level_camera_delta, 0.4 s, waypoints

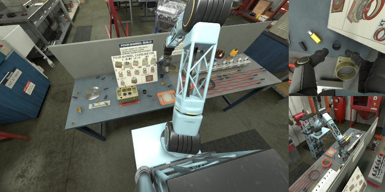R 193 703 778, -2 100 3, -39 -4 92, 51, tips 0 -38 176, 30 125 157, 0 36 178, -30 122 159. Base. Camera 1614, 0 83 55, 100 0 0

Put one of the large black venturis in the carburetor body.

R501551502500500500501t500500500i500500500m500500500r500504496
